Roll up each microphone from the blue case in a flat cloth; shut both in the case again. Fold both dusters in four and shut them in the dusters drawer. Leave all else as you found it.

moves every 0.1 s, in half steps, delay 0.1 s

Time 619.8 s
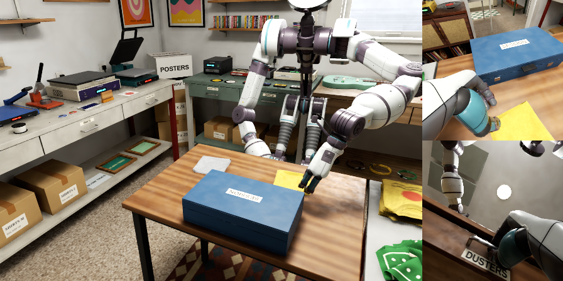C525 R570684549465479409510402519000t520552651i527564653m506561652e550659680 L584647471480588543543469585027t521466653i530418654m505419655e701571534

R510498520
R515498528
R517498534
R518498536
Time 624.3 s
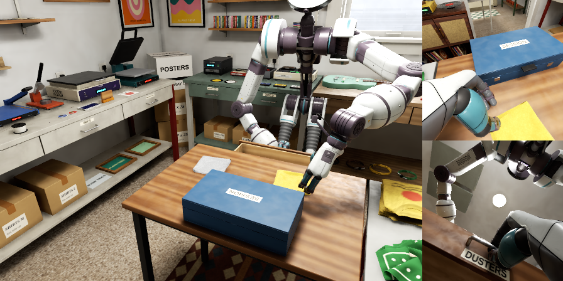C525 R595684598465479409510402519000t519552651i527564653m506560652e550659715 L584647471480588543543469585027t521466653i530418654m505419655e701571534

R506498515
R507498514
R507498514
R507498514
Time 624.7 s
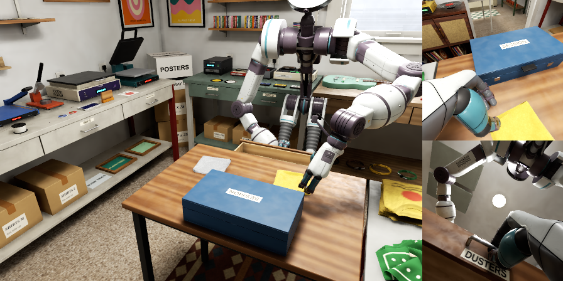C525 R596684600464479409510402519000t520552651i527564653m506560652e551659716 L584647471480588543543469585027t521466653i530418654m505419655e701571534

R507500514
R506500512
R507498514
R507498514
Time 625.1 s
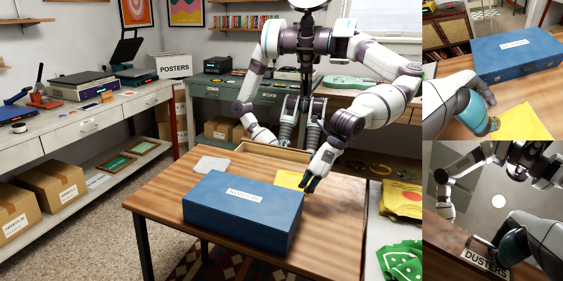C525 R597684602464479409510402519000t520552651i527564653m506560652e551659717 L584647471480588543543469585027t521466653i530418654m505419655e701571534

R507500514
R507500514
R507498514
R507498514
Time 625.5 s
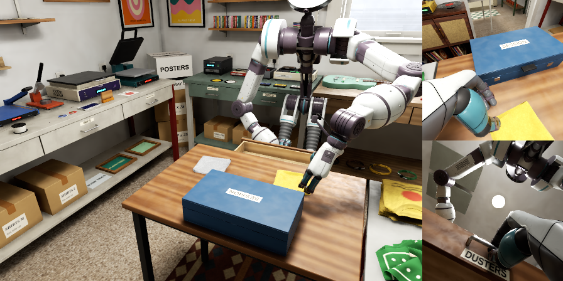C525 R599684604464479409510402519000t520552651i527564653m506560652e551659719 L584647471480588543543469585027t521466653i530418654m505419655e701571534

R507498514
R507498514
R507498514
R506498512
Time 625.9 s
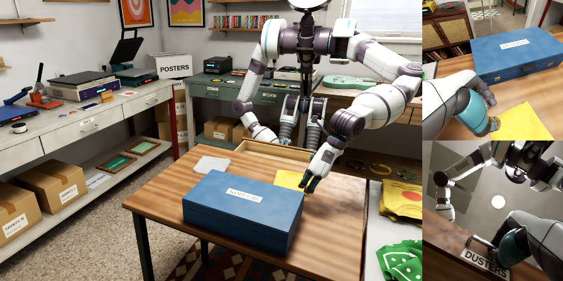C525 R600684607464479409510402519000t520552651i527564653m506560652e551659720 L584647471480588543543469585027t521466653i530418654m505419655e701571534

R506498512
hold
R502500508
hold
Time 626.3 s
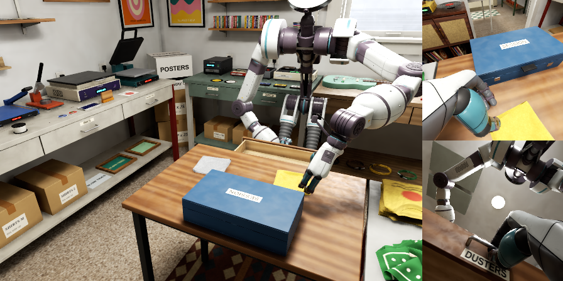C525 R601684609464479409510402519000t520552651i527564653m506560652e552659721 L584647471480588543543469585027t521466653i530418654m505419655e701571534

hold
R501498502
hold
Rt505524490i502485494m500496498
Rt503509497i502494498m500503500
Rt501496501i501504501m500507502
R500498500t501492501i501508501m500510502
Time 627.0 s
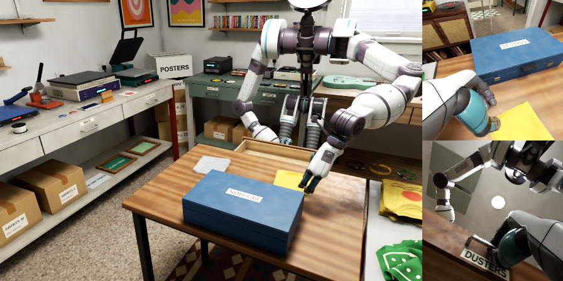C525 R601684609464479409510402519000t520552652i528564653m506561652e552659721 L584647471480588543543469585027t521466653i530418654m505419655e701571534

R499498498t501489501i501511501m500511502
Rt502485501i501512501m500511501
R498498496t501482501i501511500m500510500
R499500498t501483501i501506500m500507500
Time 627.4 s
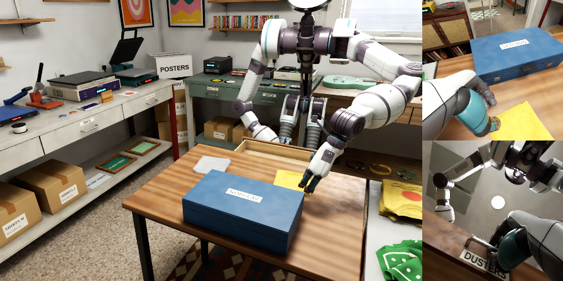C525 R601683609465479409510402519011t521544652i529576654m506574655e551659721 L584646471480588543543469585027t521466653i530418654m505419655e701571534

R498500501t500487501i500502500
R501502506t500491501
R505500509t499495501
R508500516t499499501
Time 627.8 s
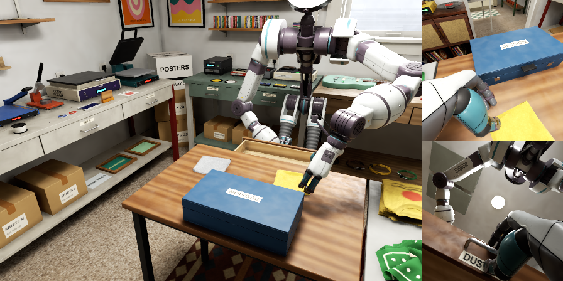C525 R601683609465479409509402519033t522528653i530582654m506581655e551658722 L584646471480588543543469585027t521466653i530418654m505419655e701571534

R511500521t499507500
R514502527t500509500
R516500528
R512500523
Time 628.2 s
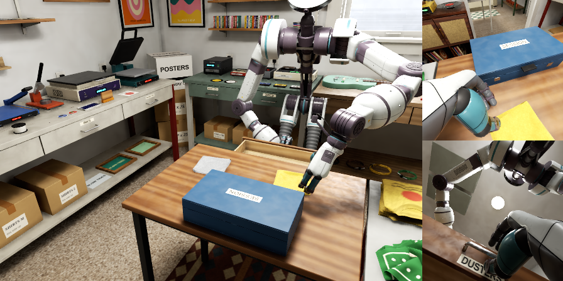C525 R603683613464479409509402519030t521531654i529581654m506581655e552658724 L584647471480588543543469585027t521466653i530418654m505419655e701571534

R506500512
R502500504
hold
hold
R501490502502498499500t500498500i500502500m500502500 Lt500502500i500498500m500497500
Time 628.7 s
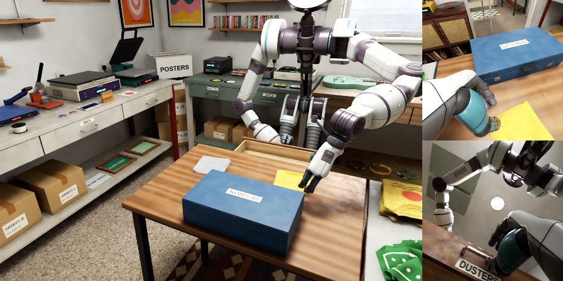C525 R605683616464479409510402519026t522535654i529581654m506581655e552658726 L584646471480588543543469585027t521466653i530418654m505419655e701571534

R503476501505498497500t500494500i500506500m500506500 L499500503497500499500t500506500i500494500m500494500
R504452500512498494500t500491500i500509500m500509500 L498500505496500497500t500509500i500491500m500491500
R505430497518496491500t500489500i500510500m500510500 L497498511495500498500t500511500i500490500m500490500
R504410491524492490500t500489500i500511500m500511500 L497498513494500497500t500511500i500490500m500489500
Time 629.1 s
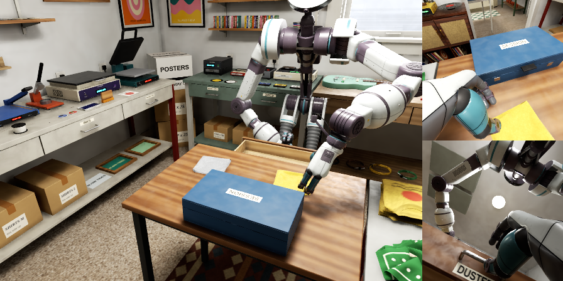C525 R605679616465484408507401515038t522529654i530587654m506587655e550656729 L584647471480589542543470585038t521471653i530412654m505412655e701571534

R502398483525488487500t500495499i500509500m500509500 L497500513492500497500t500509500i500492500m500492500
R496402471527488486500t500500499 L496500513492500497500
R488418459528488484500 L497502513494500497500
R475438443529490483500 L496498513493500495500
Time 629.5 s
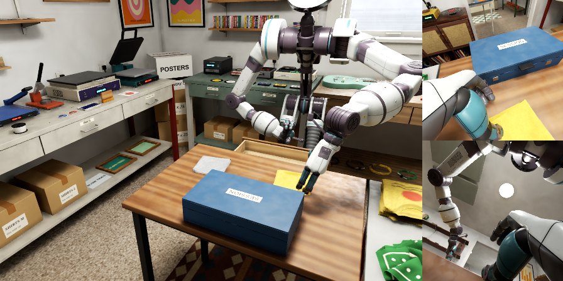C525 R606661613470504405498400496062t521516653i530599654m506599655e540649737 L583646473482591537542473587061t521483653i530402654m505401655e703570534

R463454433531490482500t500501500 L495498512493498495500
R454466425531492482500 L496500513491498496500
R450472420531494482500 L497500513492500497500
R446476418533496481500 L497500513492500497500
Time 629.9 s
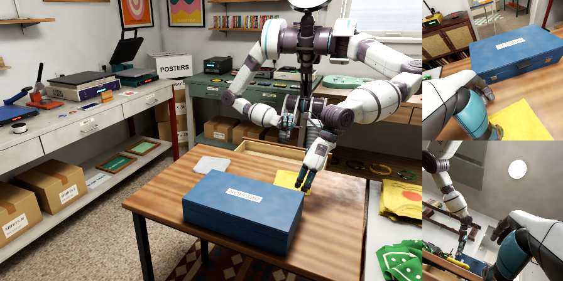C525 R600652600478528407487404475062t521517653i530599654m506600655e534646738 L582646476484593532541477588062t521483653i530401654m505401655e703569534

R444476418533496481500 L497498511494500497500
R440476423531496482500 L496500513494500497500
R432476429529498483500e457490452 L496500513493500495500
R422476437530500484500e441480447 L496502513491500496500
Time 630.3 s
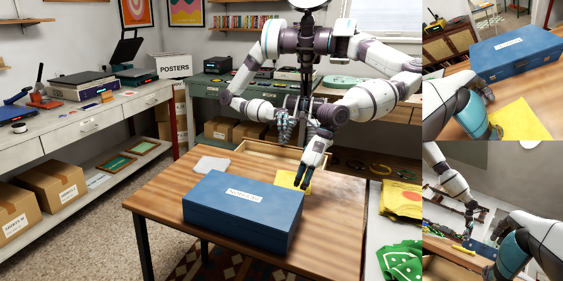C525 R590648584486550415476415454062t521517653i530599654m506600655e530646733 L582646478486595527540480589062t521483653i530401654m505401655e704568534

R413476441530500489500e429470442 L495498512492500497500
R409478446531502491500e424462440 L496500513492500497500
R408478448531502491500e420454438 L497500513494500497500
R406476449529504492500e422446437 L496498513493500495500
